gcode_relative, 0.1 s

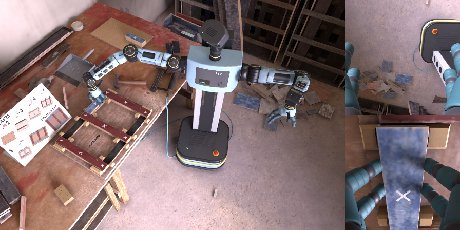R 222 -738 856, -5 2 -100, 35 94 0, 43, tips 18 -29 130, 19 30 131, -19 30 131, -19 -29 130. L 310 421 1043, 0 0 -100, 0 -100 0, 112, tips 19 66 131, 19 -66 131, -19 -66 131, -19 66 131. Base. Camera 1335 6 2382, -58 -12 -81, -19 98 -1

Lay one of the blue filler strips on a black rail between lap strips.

T1 G91 G1 X-0.8 Y0.1 Z-2.4 A-0.2 B-0.3 C0.0 S28.0
T1 M100 (thumb) -0.4 -11.5 5.5
T1 M100 (index) 0.0 17.4 13.4
T1 M100 (middle) 0.5 17.5 13.5
T1 M100 (ring) 0.0 -16.4 12.4
